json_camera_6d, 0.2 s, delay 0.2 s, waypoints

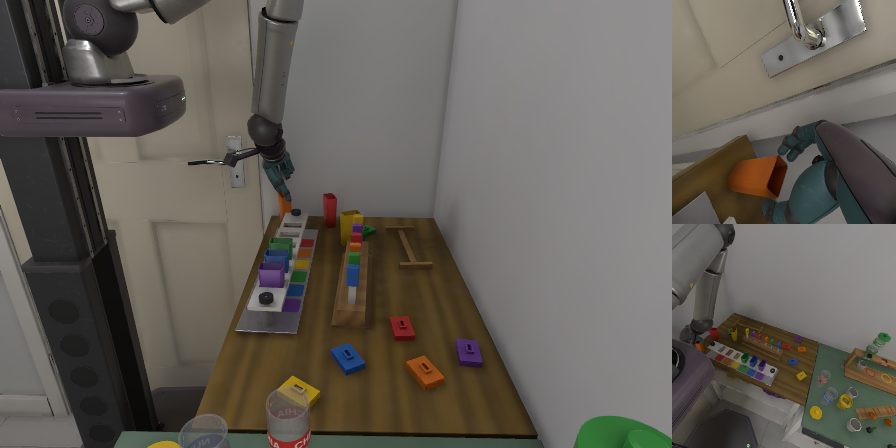R -139 -85 1140, 34 79 51, -35 -39 85, 55, tips 15 12 124, 23 82 125, 6 82 125, -10 40 66, -21 39 59. Camera 493, 1 -91 -42
{"arm": {"position": [-0.139, -0.085, 1.140], "rotation": [-0.871, 0.469, -0.144, -0.351, -0.392, 0.850], "gripper": 0.055, "thumb": [0.015, 0.012, 0.124], "index": [0.023, 0.082, 0.125], "middle": [0.006, 0.082, 0.125], "ring": [-0.010, 0.040, 0.066], "little": [-0.021, 0.039, 0.059]}}

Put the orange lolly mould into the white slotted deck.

{"arm": {"position": [-0.139, -0.074, 1.146], "rotation": [-0.874, 0.466, -0.136, -0.342, -0.394, 0.853], "gripper": 0.042, "thumb": [0.015, 0.017, 0.124], "index": [0.023, 0.072, 0.125], "middle": [0.006, 0.072, 0.125], "ring": [-0.010, 0.040, 0.066], "little": [-0.021, 0.039, 0.059]}}
